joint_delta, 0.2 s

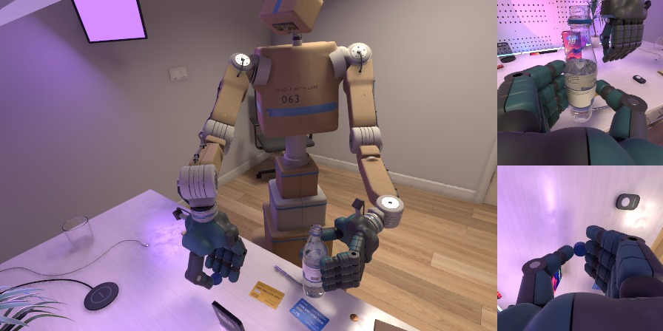R joints 53 26 46 22 -97 -142, 679 -383 99, 3 -1 -100, -75 66 -3, 22, tips 0 -26 180, 43 22 183, 14 22 183, -14 22 183, -43 22 183. L joints 41 -3 41 89 -51 -7, 700 -119 112, 41 -90 -16, -91 -42 0, 52, tips 0 41 179, 43 -37 183, 14 -37 183, -14 -37 183, -43 -37 183. Torso joints 507. Camera 1176 -300 639, -90 5 -44, 9 99 -8

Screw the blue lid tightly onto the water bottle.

R537478509486466472485t500503499i500499500m500499500r500499500l500499500 L499500503498500502485t500478495i500512497m500512497r500512497l500513497
